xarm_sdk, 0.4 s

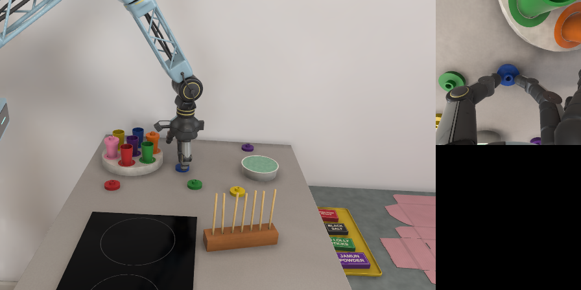R 706 195 35, -1 7 -100, 0 100 7, 25, tips 0 -26 176, 30 124 157, 0 22 178, -30 125 157. Camera 452 -1009 687, 27 86 -43, 96 -27 7
arm.set_servo_cartesian([706.0, 195.4, 35.3, 176.2, -0.3, 179.8])
arm.set_gripper_position(137)
arm.move_thumb(0.0, -25.9, 175.9)
arm.move_index(30.3, 124.2, 156.8)
arm.move_middle(0.0, 22.0, 178.4)
arm.move_ring(-30.3, 124.6, 156.9)

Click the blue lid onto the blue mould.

arm.set_servo_cartesian([706.1, 195.6, 32.1, 176.2, -0.2, 179.8])
arm.set_gripper_position(11)
arm.move_thumb(0.0, -20.5, 175.0)
arm.move_index(30.3, 124.1, 157.0)
arm.move_middle(0.0, 14.0, 176.7)
arm.move_ring(-30.3, 123.7, 157.3)
